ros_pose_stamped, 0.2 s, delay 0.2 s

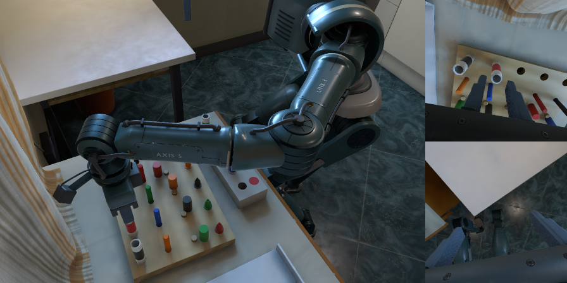R 372 -187 222, 0 0 -100, 0 -100 0, 110. L 516 472 128, -1 -1 -100, 36 -93 1, 32. Base. Camera 375 849 727, -6 -67 -74, -100 7 1
right_pose: {position: {x: 0.3723, y: -0.1866, z: 0.2224}, orientation: {x: -1.000, y: 0.000, z: 0.000, w: 0.000}}
right_gripper: {position: 0.1100}
left_pose: {position: {x: 0.5164, y: 0.4720, z: 0.1276}, orientation: {x: 0.983, y: 0.182, z: -0.004, w: 0.003}}
left_gripper: {position: 0.0322}
base: {forward: 0.0000, left: 0.0000, turn_left: 0.000}

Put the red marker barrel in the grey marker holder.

right_pose: {position: {x: 0.3723, y: -0.1867, z: 0.2224}, orientation: {x: -1.000, y: 0.000, z: 0.000, w: 0.000}}
left_pose: {position: {x: 0.5171, y: 0.4713, z: 0.1153}, orientation: {x: 0.983, y: 0.183, z: -0.002, w: 0.002}}
base: {forward: -0.0001, left: 0.0000, turn_left: 0.000}
